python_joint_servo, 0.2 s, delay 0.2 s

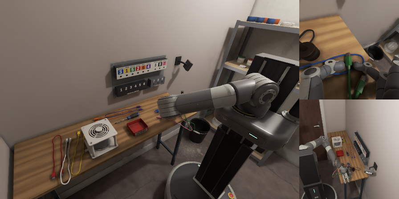R joints 31 104 -55 125 153 51 5, -101 -496 829, -40 -58 -71, -86 51 7, 22, tips 0 -24 157, 30 124 157, 0 22 160, -30 124 157. Torso joints 900. Base. Camera 784 146 1562, -53 -64 -55, -80 60 7
arm.servo_j([0.544, 1.820, -0.956, 2.187, 2.669, 0.891, 0.085])
arm.gripper.move(0.022)
arm.move_thumb(0.000, -0.024, 0.157)
arm.move_index(0.030, 0.124, 0.157)
arm.move_middle(0.000, 0.022, 0.160)
arm.move_ring(-0.030, 0.124, 0.157)
torso.move(0.900)
base.move(0.000, 0.000, 0.000)

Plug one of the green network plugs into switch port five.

arm.servo_j([0.546, 1.821, -0.956, 2.184, 2.668, 0.888, 0.086])
arm.gripper.move(0.011)
arm.move_thumb(0.000, -0.018, 0.157)
arm.move_index(0.030, 0.125, 0.157)
arm.move_middle(0.000, 0.015, 0.160)
arm.move_ring(-0.030, 0.125, 0.157)
